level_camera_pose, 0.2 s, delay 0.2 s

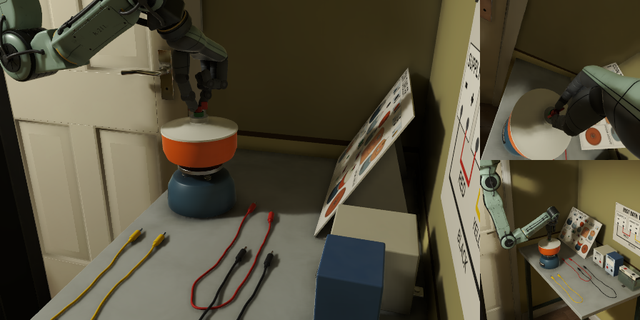R -87 247 912, 0 100 0, 66 0 75, 2, tips 18 39 147, 22 69 149, 8 52 87, -14 48 78. Base. Camera 485, 0 38 92, 100 1 0
R478562478500600500566500575002t500500500i500500500m500500500r500500500 B500500500

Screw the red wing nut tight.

R478562478500600500595500532000t503517495i503483494m500500494r500500496
